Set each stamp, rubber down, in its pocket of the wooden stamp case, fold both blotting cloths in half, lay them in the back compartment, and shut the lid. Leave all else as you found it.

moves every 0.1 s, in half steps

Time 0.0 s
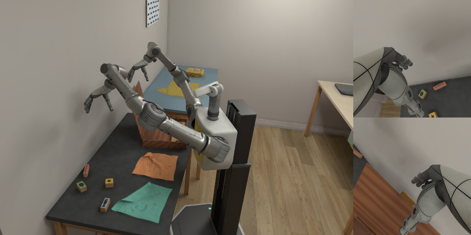C528 R441668708500600500402500482103t509490633i525612635m507613635r489613631e518676746 L403668591500600500598500518104t509510633i525388635m506387635r489387631e479644530

R504498498 L504498498
R504494498 L504494498
R504486498e500488500 L504486498e498490505
R504474498e500476500 L503474497e497478503
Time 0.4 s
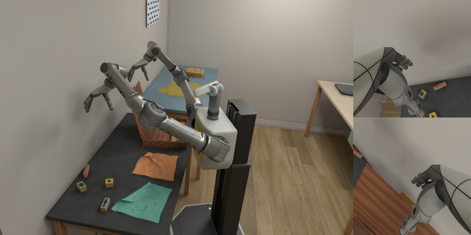C528 R441667708500600500402500482103t509490633i525612635m507613635r489613631e518675746 L403667591500600500598500518104t509510633i525388635m506387635r489387631e479643530

R503462497e500464500 L503464497e497466503
R503454497e502454499 L503454497e498460505
R504444498e503444497 L504444498e499454509
R504442498e503444497 L504442498e500454511
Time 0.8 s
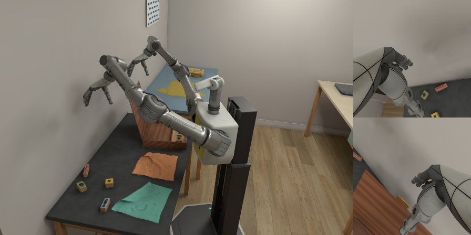C528 R441656708500600500402500482103t509490633i525612635m507613635r489613631e518665746 L403656591500600500598500518104t509510633i525388635m506387635r489387631e480635530

R504448498e501450497 L504450498e499458509
R504458498e500458500 L504458498e498462505
R504458498e500458500 L504458498e497462503
R504456498e500456500 L504456498e498460505
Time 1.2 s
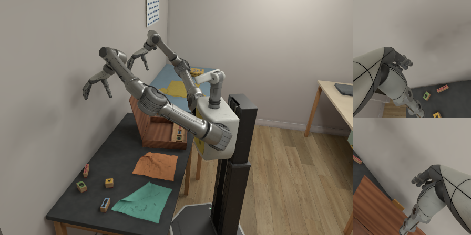C528 R441648708500600500402500482103t509490633i525612635m507613635r489613631e518656746 L403648591500600500598500518104t509510633i525388635m506387635r489387631e480625530

R504454498e502454499 L503454497e498458505
R503454497e500454500 L503454497e498458505
R503452497e500454500 L504454498e498458505
R504454498e500456500 L504456498e498458505
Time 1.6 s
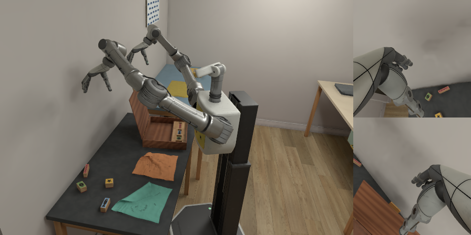C528 R441637708500600500402500482103t509490633i525612635m507613635r489613631e518646746 L403637591500600500598500518104t509510633i525388635m506387635r489387631e480616530

R504454498e500454500 L504454498e499458507
R504456498e500456500 L504454498e498460505
R504452498e500454500 L504452498e498458505
R504452498e500452500 L505452496e498456505
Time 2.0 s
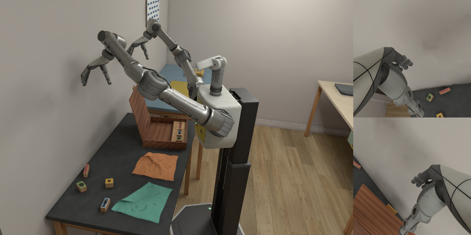C528 R441629709500600500402500482103t509490633i525612635m507613635r489613631e518637746 L403629591500600500598500518104t509510633i525388635m507387635r489387631e480607530

R503454497e500454500 L505454496e498458505
R505460496e500460500 L504460498e495462504
R506468498e497470503 L504468498e494466502
R504480498e496482502 L504480498e494478502
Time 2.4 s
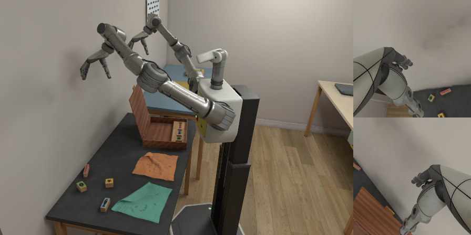C528 R441621708500600500402500482103t509490633i525612635m507613635r489613631e518629746 L403621591500600500598500518104t509510633i525388635m507387635r489387631e479598530

hold
hold
R504496498
hold
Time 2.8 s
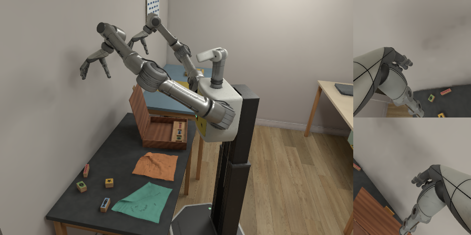C528 R441620708500600500402500482103t509490633i525612635m507613635r489613631e518629746 L403620591500600500598500518104t509510633i525388635m507387635r489387631e479597529

hold
B499500499
B497499492
B493498481
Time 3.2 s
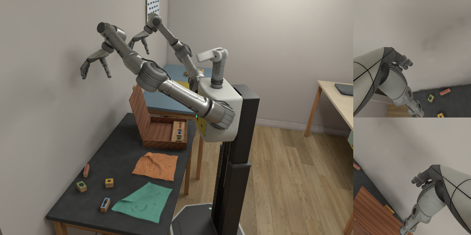C528 R443620710500600500401500483103t509490633i525612635m507613635r489613631e519629747 L403620593500600500599500517104t509510633i525388635m506387635r489387631e479597530

B488497468
B483497457
B479496447
B475495438
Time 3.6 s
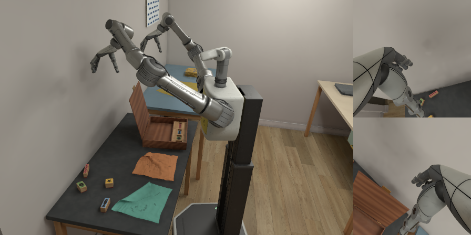C528 R466620730500600500400500496103t509490633i525612635m507613635r489613631e543629754 L411620619500600500600500504104t509510633i525388635m506387635r489387631e478597544

B472494430
L502498495 B470495424
B469495421
B468495419
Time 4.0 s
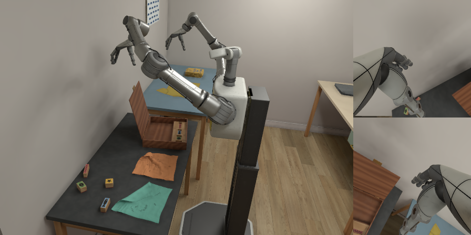C528 R503620751500600500401500515103t509490633i525612635m507613635r489613631e588629761 L428620653500600500599500485104t509510633i525388635m507387635r489387631e479597569

B468494420
B470494422
B471494426
B473495432
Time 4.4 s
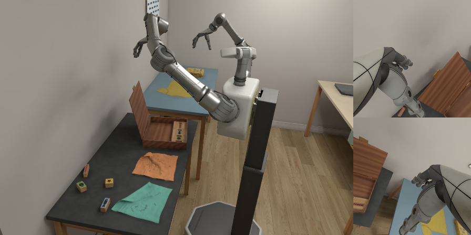C528 R557620768500600500408500540103t509490633i525612635m507613635r489613631e636628758 L459620692500600499592500461104t509510633i525388635m507387635r489387631e487597595

B476496441
B481496450
B485497461
B490498473
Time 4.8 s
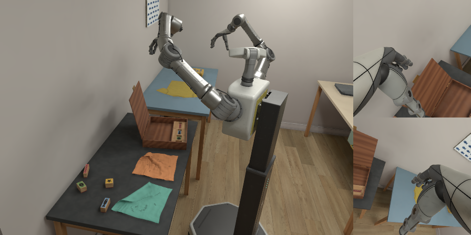C528 R584620771500600500414500551103t509490633i525612635m507613635r489613631e666628749 L478620707500600500586500449104t509510633i525388635m507387635r489387631e495597611

B494499485
hold
hold
hold
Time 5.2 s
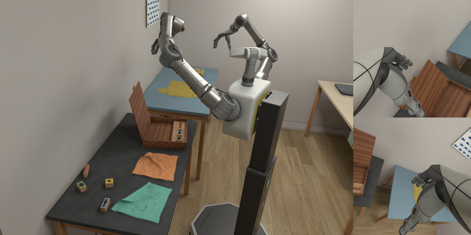C528 R589620771500600500415500553103t509490633i525612635m507613635r489613631e672628747 L482620710500600500585500447104t509510633i525388635m506387635r489387631e497597614

hold
hold
hold
L504500498502500499500
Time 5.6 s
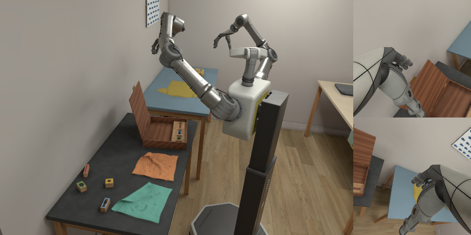C528 R590620771500600500415500553103t509490633i525612635m507613635r489613631e672629747 L482620710500600500585500447104t509510633i525388635m506387635r489387631e497597614

L504506505507500495500
L513512514514500487500
L522516526522500480500e486524502
L532520534529500470500e480530500
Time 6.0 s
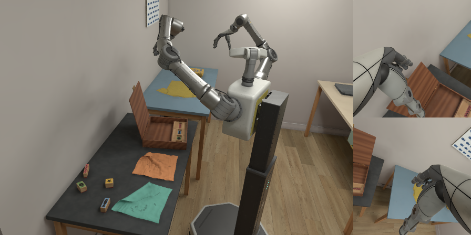C528 R590620771500600500415500553103t509490633i525612635m507613635r489613631e671628747 L486623716510599511585497447104t509510633i525388635m507387635r489387631e494600613

L543518540536498461500e476534495
L553514543542496450500e468544492
L560504544548492438500e465554489
L563492541551488426500e461564484
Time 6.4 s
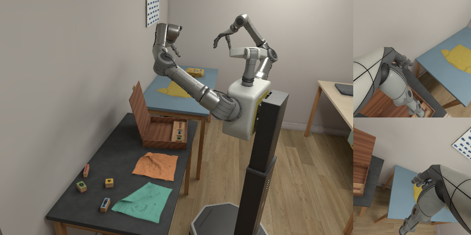C528 R590620771500600500415500553103t509490633i525612635m507613635r489613631e671628747 L497625725539585535583484447104t509510633i525388635m507387635r489387631e488607611

L560474533552484413500e458574483
L553454523550482398500e458576477
L539436510548480384500e458584472
L513420495547478369500e459588465
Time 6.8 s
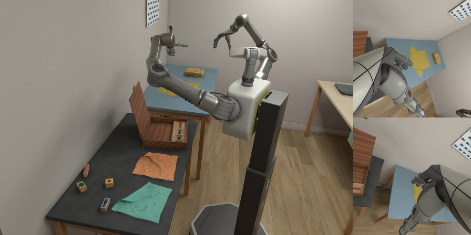C528 R590620771500600500415500553103t509490633i525612635m507613635r489613631e671629747 L510612733574515566561443445104t509510633i525388635m507387635r489387631e480622606

L479412476542476358500e461596460
L439412459536476345500e465606458
L400426443532480336500e470612456
L363452428531484328500e474614450
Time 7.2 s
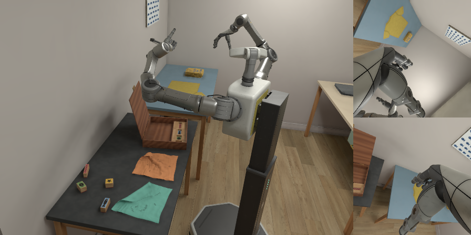C528 R590620771500600500415500553103t509490633i525612635m507613635r489613631e671629747 L493592725529434569491426433104t509510633i525388635m506387635r489387631e472640596

L333488414530486324500
L316530404529486323500
L310574396532486319500e497612442
L318620388534484320500e504608438
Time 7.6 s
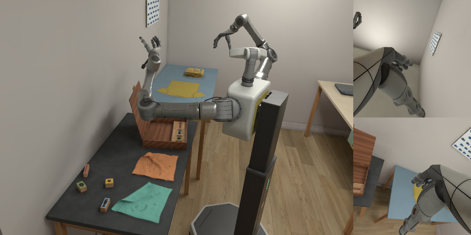C528 R590620771500600500415500553103t509490633i525612635m507613635r489613631e671629747 L451601705434448554440493421104t509510633i525388635m506387635r489387631e469661582

L342660385538480328500e511606434
L368692378537474332500e517600432
L395708364539466340500e523592425
L416712338538456354500e528582408
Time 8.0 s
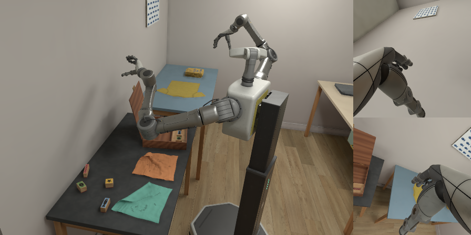C528 R590620771500600500415500553103t509490633i525612635m507613635r489613631e671629747 L424644679414535536493562422104t509510633i525388635m506387635r489387631e472680566

L431694301533444373500e535570387
L446662275528436397500e540552374
L465624269521434422500e543532375
L484600279516434436500e545518381
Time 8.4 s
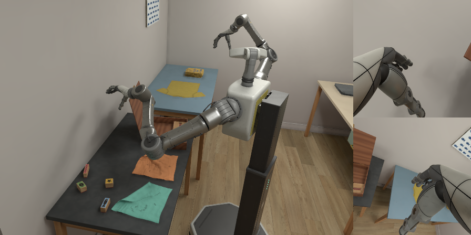C528 R589620771500600500415500553103t509490633i525612635m507613635r489613631e671629747 L415678634444581517565555448104t509510633i525388635m506387635r489387631e480692540

L503580299512438447500e546506394
L518566318507442456500e544496405
L527550339503448462500e540488416
L534538360502454469500e537484428
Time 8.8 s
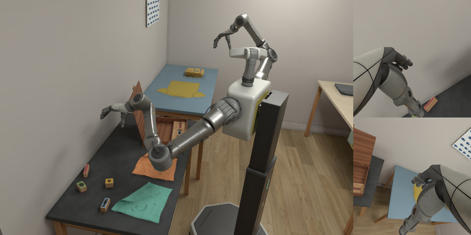C528 R590620771500600500415500553103t509490633i525612635m507613635r489613631e671629747 L418690601465593507591536478104t509510633i525388635m506387635r489387631e490693518

L534528381501458476500e531482441
L534520401498464481500e527482451
L531512419498472486500e521484463
L524508440497478488500e514486472
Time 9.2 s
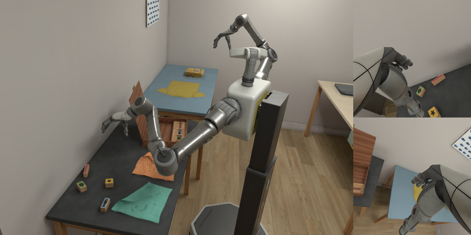C528 R590620771500600500415500553103t509490633i525612635m507613635r489613631e671629747 L426696579478598501598522504104t509510633i525388635m506387635r489387631e497690507

L520504459497484493500e508488483
L510500476
L505498491499498498500
L503500497
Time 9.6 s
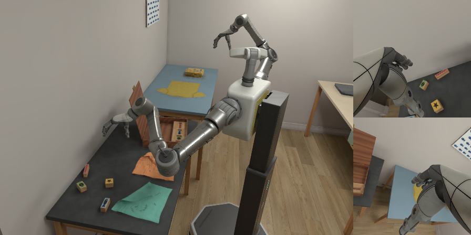C528 R590620771500600500415500553103t509490633i525612635m507613635r489613631e671629747 L428696575481598499598519509104t509510633i525388635m506387635r489387631e499688504

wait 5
L503498497
hold
hold
L499500498
L490512502t501496501i500504501m500504500r500504500
